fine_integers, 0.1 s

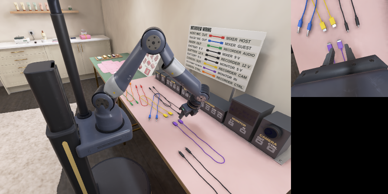R 472 -142 882, -2 42 -91, 100 3 0, 35. Base. Camera -42 -670 1429, 38 77 -51, 89 -45 -1
47190,-14195,88189,-19448,-20071,-4269,3500,0,0,0

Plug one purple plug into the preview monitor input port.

47145,-13407,86338,-19457,-20066,-4262,3500,5,-10,3
